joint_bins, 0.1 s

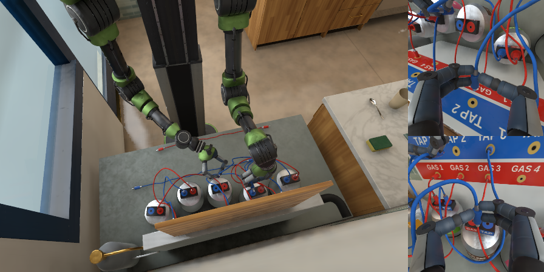R joints -40 -8 84 90 -21 4, 497 119 268, 91 33 -26, 35 -94 4, 6, tips 0 -10 127, 12 12 131, -12 14 130. L joints 3 12 102 -19 -105 -90, 564 233 334, 20 -36 -91, -8 92 -38, 6, tips 0 11 126, 12 -11 130, -12 -13 130. Torso joints 821. Base. Camera 790 38 1250, -46 4 -89, 14 99 -3

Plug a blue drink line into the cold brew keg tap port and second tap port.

133 129 120 144 122 109 0 128 128 128 128 128 128 128 128 128 128 131 122 128 131 129 0 128 128 128 128 128 128 128 128 128 128 128 128 128
